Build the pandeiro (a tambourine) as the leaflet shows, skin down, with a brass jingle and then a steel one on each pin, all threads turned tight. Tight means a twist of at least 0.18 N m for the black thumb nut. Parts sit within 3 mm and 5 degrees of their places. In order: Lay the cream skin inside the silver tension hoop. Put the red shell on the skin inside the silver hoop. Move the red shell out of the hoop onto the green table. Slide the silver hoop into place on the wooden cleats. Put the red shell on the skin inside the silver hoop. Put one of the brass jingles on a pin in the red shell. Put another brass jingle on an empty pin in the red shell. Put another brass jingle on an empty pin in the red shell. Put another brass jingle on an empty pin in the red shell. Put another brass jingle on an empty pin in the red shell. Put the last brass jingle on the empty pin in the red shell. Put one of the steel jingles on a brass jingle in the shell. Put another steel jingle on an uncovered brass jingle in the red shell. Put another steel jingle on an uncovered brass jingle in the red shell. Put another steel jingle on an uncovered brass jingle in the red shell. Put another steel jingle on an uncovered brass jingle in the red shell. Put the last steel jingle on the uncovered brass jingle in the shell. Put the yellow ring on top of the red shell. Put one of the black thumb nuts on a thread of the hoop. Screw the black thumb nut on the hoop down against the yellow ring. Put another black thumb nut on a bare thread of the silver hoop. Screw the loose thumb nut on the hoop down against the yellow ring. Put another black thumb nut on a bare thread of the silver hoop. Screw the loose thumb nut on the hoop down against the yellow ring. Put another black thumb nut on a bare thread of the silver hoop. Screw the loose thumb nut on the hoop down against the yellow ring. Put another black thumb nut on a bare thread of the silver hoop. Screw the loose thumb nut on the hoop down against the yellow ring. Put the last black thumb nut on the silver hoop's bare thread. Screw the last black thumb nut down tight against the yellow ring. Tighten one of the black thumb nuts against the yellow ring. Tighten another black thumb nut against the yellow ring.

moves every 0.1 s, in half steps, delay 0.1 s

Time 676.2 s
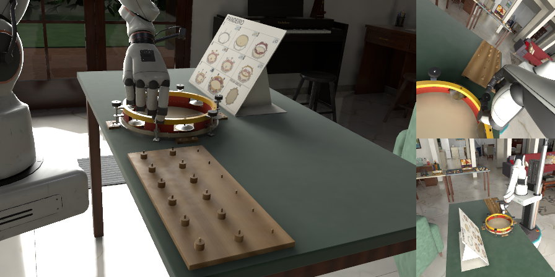C522 R474592498501600499509499400009t524545654i526587657m509564589r486561580l469560572e439466454

R499498502501600503500
R502498501501600503500
R502498501501594503500
R502498501502560501500
hold
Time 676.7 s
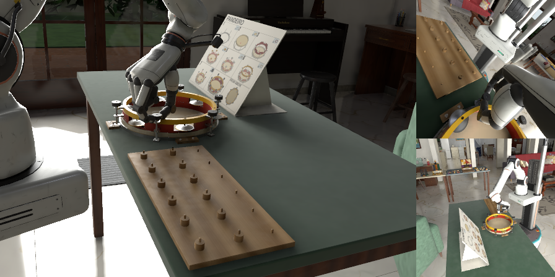C522 R474592499500600498427499432009t525545654i526587657m509564589r486561580l469560572e451470453

hold
R499498497500500500500
hold
hold
hold
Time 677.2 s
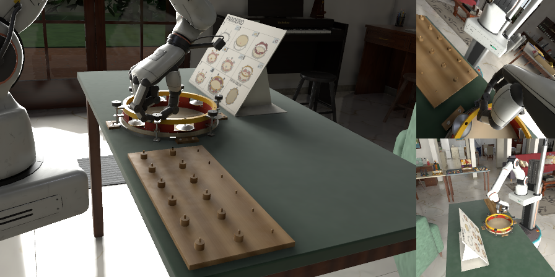C522 R474592499500600498424499435009t525545654i526587657m509564589r486561580l469560572e452470452

R501498498502492501500t500507497
R501498498502486501500t500503499i500496499
R499498497502474501500t500499500i500500501
R499498497500458500500t500499500i500501500
R499498496500430500500t499498500i500502499
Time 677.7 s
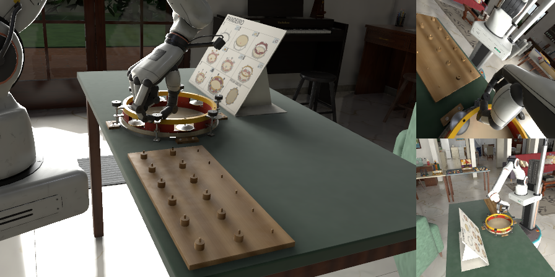C522 R474592499499600499437499422011t525544655i526588658m509564589r486561580l469560572e450470453

R499500496501404498500t500498500i500502499
R499498496499392497500t500497500i500503500
R500498494499392497500t500499500i500502500
R502498494499390497500m500500501r500500501l500500501
R502496494499390497500m500499507r500500504l500499502
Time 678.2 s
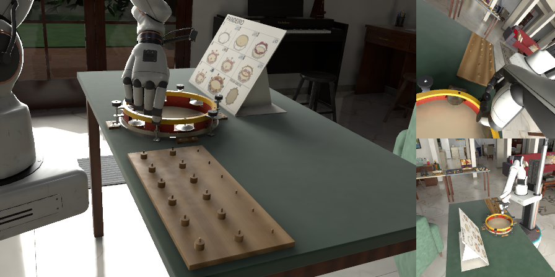C522 R474592498499600500528500404015t525542655i526591657m509564589r486561580l469560572e436463451

R501496496499392497500i499500500m500497510r500496508l501497507
R501496496499394497500m500498511r500498505l502495507
R503496497499392497500m500500508r500496506l501498507
R503496497501392496500m500501506r500498505
R503496497501392496500l500501504
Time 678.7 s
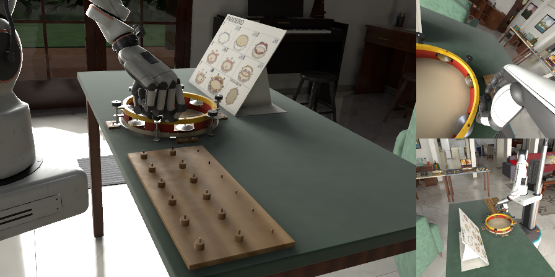C522 R475592498500600500596500474013t525542655i525591657m509562603r486557589l469556581e427451434

R501496498501396498500t499500500m500500502r500500503
R501498498501404498500t499500500r500501502
R501498496501410498500r500501502l501499501
R497498495501432498500
R495498494502466501500
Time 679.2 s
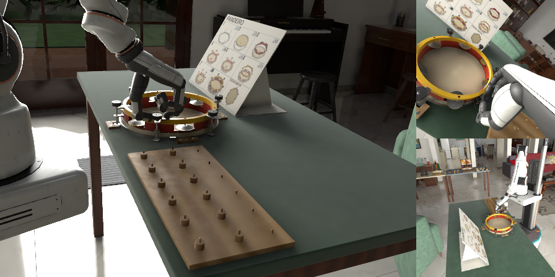C522 R476592499500600499584500554014t525541655i525591657m509562605r486557593l470555584e427445418

R497498495502490501500
hold
R501498498
Rt500505500i501495500
hold
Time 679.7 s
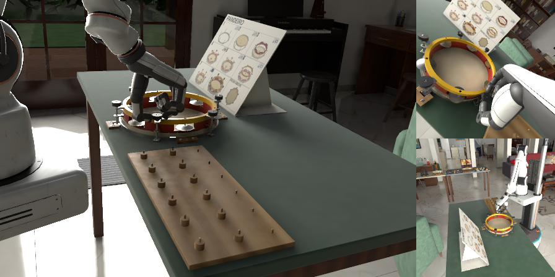C522 R475592498500600500582500558013t524542655i525591657m509562605r486557593l470555584e427445417

Ri500495500
Rt500499499i500499499
Rt500502498i500496498m500500499r500500499l500500499
Rt501506497i501493497m500500496r500500496l500500496
Rt501509497i501491496m500500495l501501496
Rm500500495r500500496l501501496
R500498500500514500500t501509497i502491497m500500495r500500496l501501496
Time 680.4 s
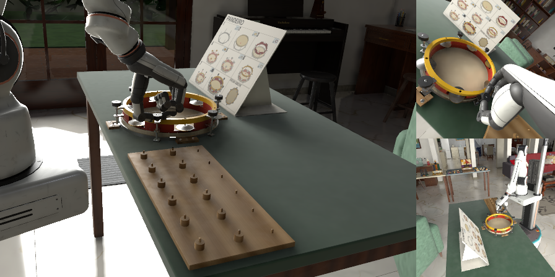C522 R476592498500600500582500558008t525544654i525586656m509562601r486557590l470556581e427445417

R500498500500546500500m500500496r500500496
R501498498500572500500m500500496r499501496l500501497
R499498497500586500500m500500496r499501496l500501497
R496498499498594499500
R496498499497598501500t502510496m500500496r500501496l500501497
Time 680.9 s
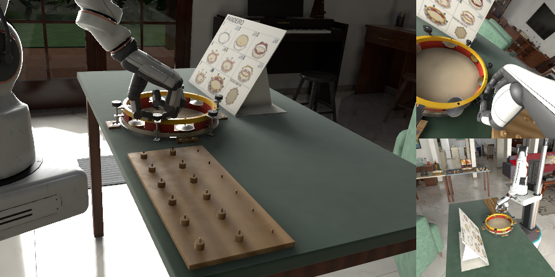C522 R476591498501600501600499504008t523544655i526585657m509562594r486558584l470558576e426449429

R496500499497600501500
R496500501497600501500m500501497r500502498l500501498
R497498501499600502500
R497498501499600502500m500502498r499502499l500501499
R497498501499600502500
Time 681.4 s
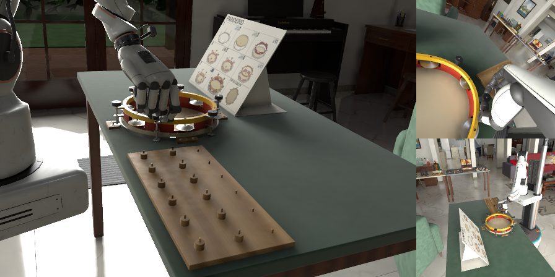C522 R475591498502600500561499421008t523545654i526585657m509563590r486559580l469559573e432460448

R499498502499598502500
R499500502501600503500
R501498503501598503500
R501498503501598503500
R501498503501600503500
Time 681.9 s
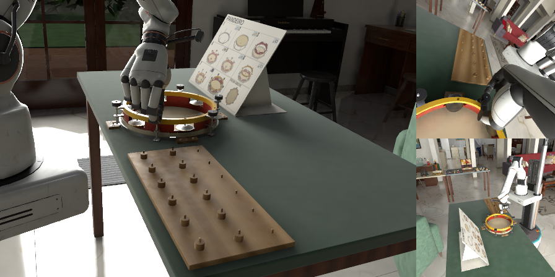C522 R474592499501600498472499404008t523545654i526586657m509564589r485560580l469560572e445469455

R502498501503596503500
R502498501503562503500t503508497i501492496r500501499
hold
R500498500502504501500
hold
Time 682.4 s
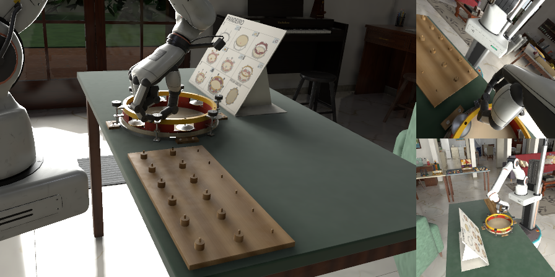C522 R474592499500600498425499434009t525545654i526586657m509564589r486561579l469560572e452470452

hold
R501498498502494501500t501506498i501493497
R501498498500488500500t500502499i500497499
R501498498500474500500t500499500i500501500
R501498496500458500500t500499500i500501500
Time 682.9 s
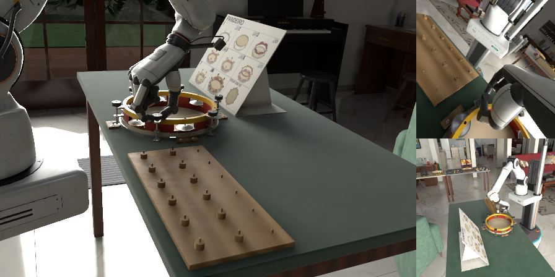C522 R474592499499600499429499430010t525545654i525587657m509564589r486561579l469560572e451470453

R499498496501430498500t500498500i500501500
R499500496501406498500t500498500i500501500
R499498496501396498500t500497500i500502500
R500498494499392497500t500498500i500502499
R502496494499394497500t500499500i500503499m500499503r500499502l500499502
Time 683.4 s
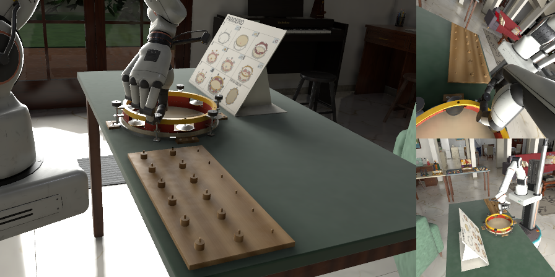C522 R474592499499600500499500400014t525541654i525590657m509564589r486561579l469560572e438465453

R501496496499394497500m500499508
R501496496499394497500t499501500i499501500m500499508r500497509l501497507
R501498496499392497500m500500509r500498506l502496506
R503496497501394498500m500500508l501498507
R503496497501394498500m500499507r500500503l501499505
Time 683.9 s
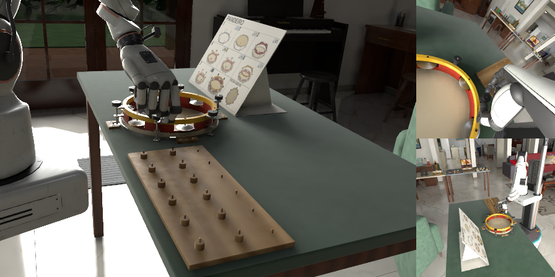C522 R475592498499600499584500446014t524542654i524592656m509563599r486558587l469555579e428453438

R503496497501394496500m500500503l500501504
R503498499503396497500m500499502r500500503l501500503
R501498498503404499500r500500503
R499498496502414501500r500500503
R499498496502434501500
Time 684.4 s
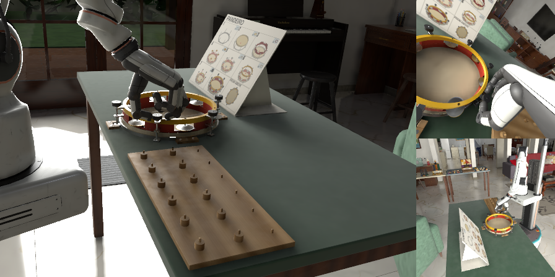C522 R476592499500600499592500538014t525541655i524592656m509561605r486558591l470555584e427446419

R497498495502468501500r500499502
hold
hold
R501498498501500498500
Rm500500501
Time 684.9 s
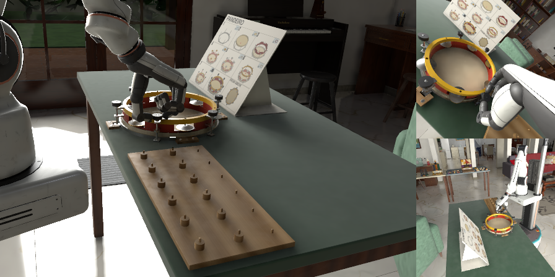C522 R475592498500600500582500558014t524542654i524592656m509561605r486557594l470555584e427445417

R501498498500500500500
hold
hold
Rt500504500i500495500
hold
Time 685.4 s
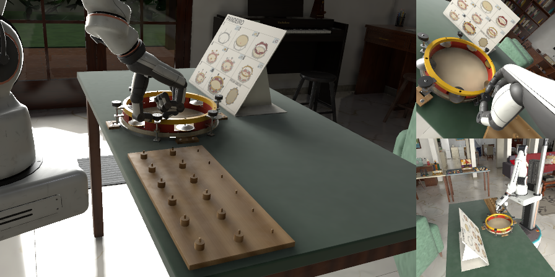C522 R476591498500600500582500558013t524542654i524591656m509561605r486557594l470555584e427445417

Rt500504500
Rt500498500i501495500
Ri501495500
Rt500500499i500499499
Rt501505498i501497497m500501498r500501498l500500498
R499500497t501508497i501494496m500499495r500500496l501500496
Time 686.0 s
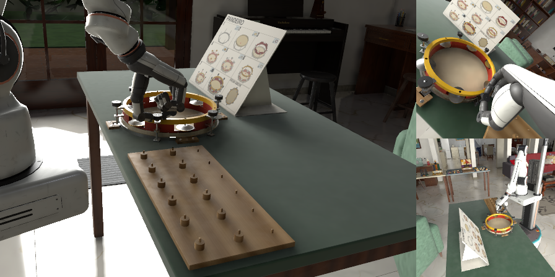C522 R476591498500600500582500558010t524543654i525586657m509561605r486557594l470555584e427445417

R501498498500516500500t501508497i501492496m500499495r500500496l501501496
R501498498500548500500t501508498i501492497m500500495r500500496l501501496
R499498497500574500500i501492497m500500495r500500496l501501496
R499498497500588500500m500500495r500501496
R496500499500598500500t501509497m500500496r500501496l500501497
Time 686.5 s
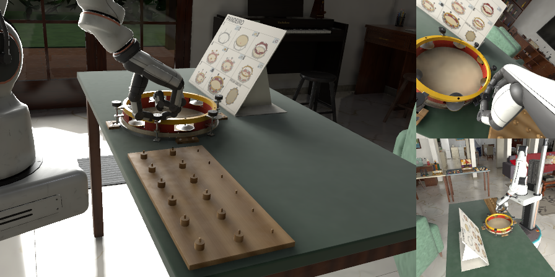C522 R476591498500600500598500520007t524545654i525585656m509561597r486557587l470557578e426447425

R496500499498600499500m500500496r500501496l500501497
R496500499497598501500m500500496r500501496l500501497
R498500499497598501500
R498500499497598501500m500501497r499501497l500501498
R497500501499600502500
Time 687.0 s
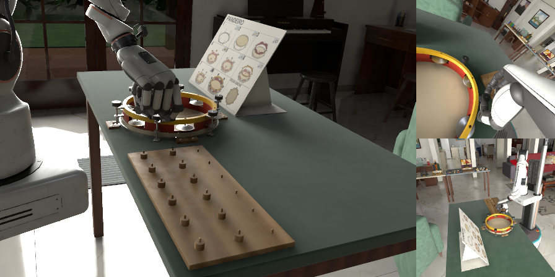C522 R475591498502600500573499432006t524545654i525585656m509561591r486558582l470558574e430457445

R497500501499598502500
R499500502499600502500m500502499r500502499l500501499
R499500502501598503500
R502498501501598503500
R502498501501598503500
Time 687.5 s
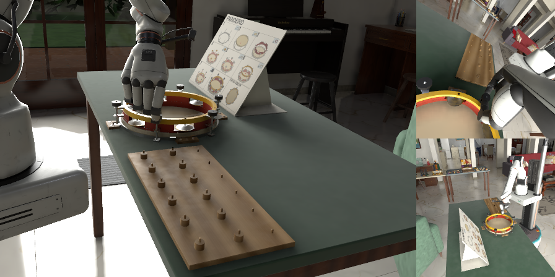C522 R474592499501600499489499401008t524546654i525586656m509564589r486560580l469560572e442468455

R502500501501600503500
R502498501501594503500
R503498499502558501500
R503498499502518501500
hold
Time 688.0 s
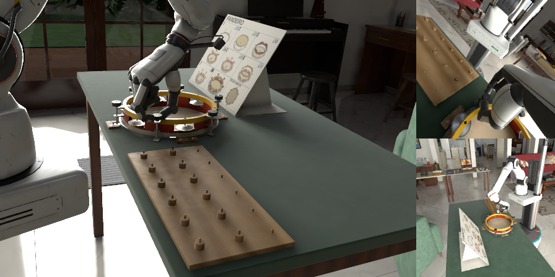C522 R474592499500600498425499434008t524546654i525585656m509564589r486560580l469560572e451470452

hold
R501498498502496501500t501504499i501496499
R501498498502488501500t500499500i500499500
R501498498500474500500i500501500
R499500496500460500500t500498500i500501500
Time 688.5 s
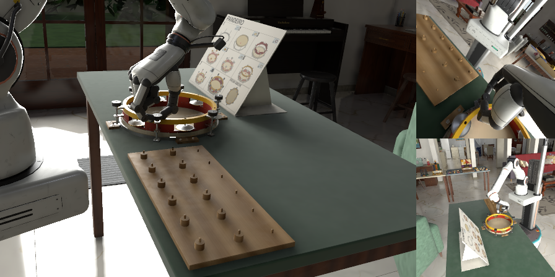C522 R474591499500600499429499429009t524545654i525587657m509564589r486560580l469560572e450470453

R499500496500432500500t500498499i500502499
R499500496501406498500t500497500i500502500
R499498496501394498500t500497500i500503499
R500496494499394497500
R500498494499392497500t499500500m500499505r500498503l500499502
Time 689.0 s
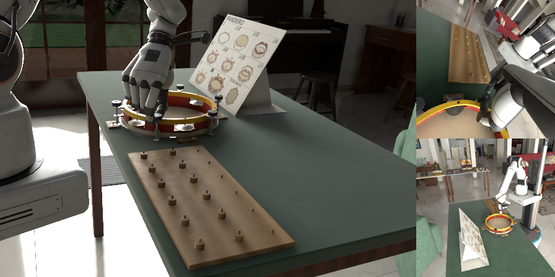C522 R474592498499600500499500400015t524541654i525590656m509564589r486560580l469560572e439465453

R501498496499394497500t500501500m500498510r500497509l501497507
R501496496499394497500m500497511r500499507l501498505
R501496496501396498500i499500501m499500509r500499504l501498508
R501496496501394498500m499500506r500500503l501499506
R503496497501394496500m500501504
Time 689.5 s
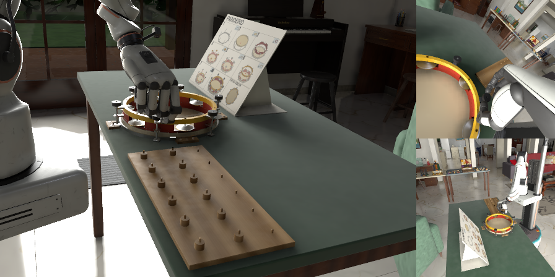C522 R475592498499600499584500446013t524542654i524592656m509562602r486558587l469556580e428453438

R503496497501394496500r500500503
R503498497503394499500r500500503l500500501
R501498498502404501500t500500501r500500503
R499498497503416499500
R499498496503434499500
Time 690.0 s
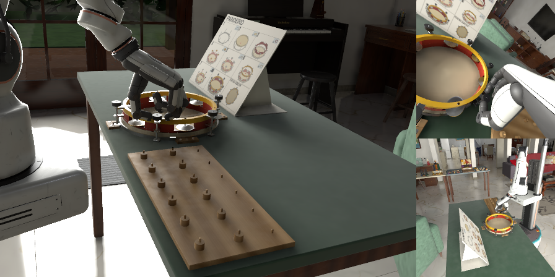C522 R476592499500600499592500538015t525541655i524592657m509562605r486558592l469556584e427446420

R498498493502468501500t499501500
R499498496502492501500
Rr500500501
hold
Rt501505500i501494500m500500501
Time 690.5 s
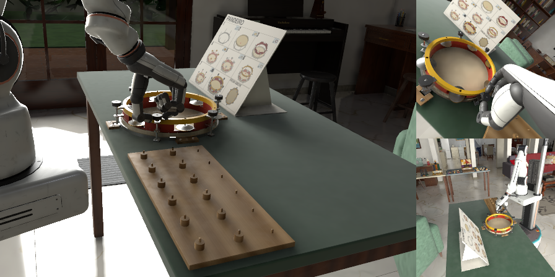C522 R475592498500600500581500558014t524542655i524592657m509562605r486558593l469556584e427445417

hold
Rt500504499i501494499
Rt500499499i500498499
Rt500502498i500496498m500500498r500500498l501500499
Rt501506497i501493496m500499495r500500496l501501496
R500498500500516500500t501508497i502491496
R500496500500548500500t501509497i502491496m500500495r500500496l501501496
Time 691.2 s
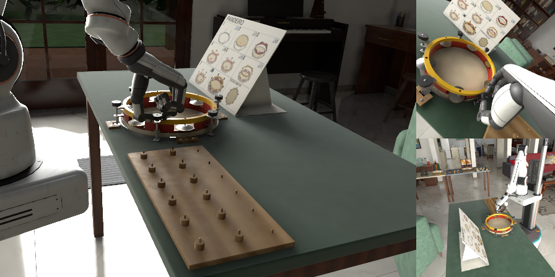C522 R476592498500600500582500557008t525545654i525586656m509561602r486558591l470557582e427445418

R501496498500572500500m500500495r500500496l501501497
R498498499500586500500r500500496l500501497
R498498499500594500500m500500496r499501496l500500497
R496498499498598499500m500500496r499501496l500500497
R496498501497600501500m500500496r500501496l500501497
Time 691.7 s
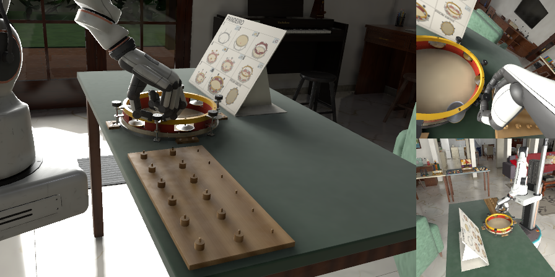C522 R475592498501600501599499484007t524545655i526585656m509561595r486558585l470558577e426450433

R497498501497598501500m500501496r500501496l500501497
R497498501499600502500
R497498501499598502500m500502498r499502498l500501498
R499498502499600502500
R501498503499600502500
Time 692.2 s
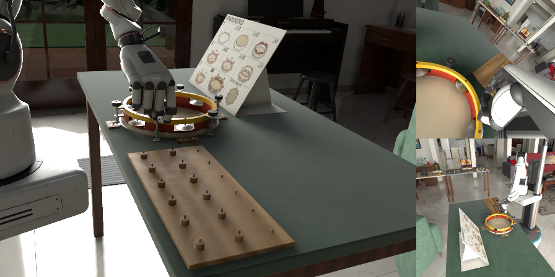C522 R474592498502600500545499411008t524545654i526585656m509563590r486560580l469559573e434462450

R501498503499598502500
R501498503501600503500
R502498501501598503500
R504496501501600503500
R504496501501596503500
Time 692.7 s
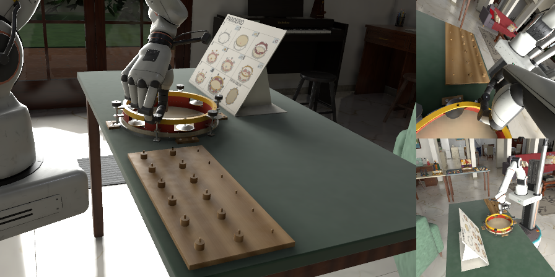C522 R474592499501600498454499411008t524545654i526586656m509564590r485560580l469560572e448470454

R503496499503562503500
R503496499504522501500
R501496498502504501500
hold
Rt502507497i501493497m500500499r500501499
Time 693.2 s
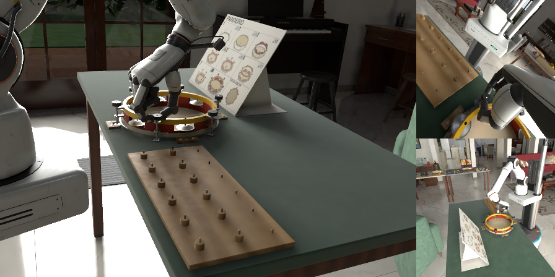C522 R474592499500600498425499434008t524545654i526586656m509564590r485560580l469560572e452470452

R501498498502496501500t500503499i500497499
R501498498500490500500t500499500i500501500m500500501r500499500
R501498496500478500500m500500501r500499500
R499498496500462500500t500498500i500501500
R499498496501434498500t500497500i500502500
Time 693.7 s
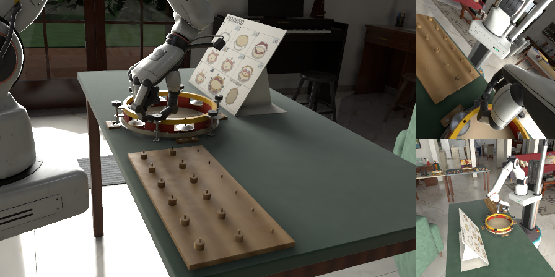C522 R474592499499600499434499425010t525544655i525588657m509564590r486560580l469560572e450470453

R499498496501408498500t500496500i500503499
R497498495498396499500i500503499
R499498496499396497500t500499500r500500501l500500501
R501498496499396497500m500499507r500500505l500499502
R499496496499394497500t500501500i499501500m500498510r500499505l501497507
